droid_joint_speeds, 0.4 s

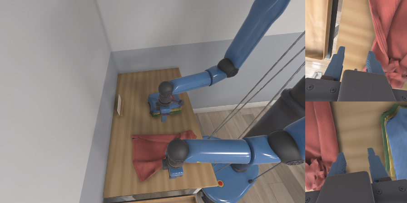R joints -11 8 82 -1 -86 11, 495 -139 119, 7 0 -100, -1 -100 0, 45. L joints -8 9 82 -1 -87 10, 504 160 124, 7 0 -100, 3 -100 0, 45. Torso joints 845. Base. Camera 563 336 815, -2 -65 -76, -99 11 -6

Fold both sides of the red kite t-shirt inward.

[-0.18, 0.27, -0.43, -0.12, 0.50, 0.22, 0.36, -0.12, 0.20, -0.41, -0.14, 0.52, 0.35, 0.36, 0.000, 0.000, 0.000, 0.000]
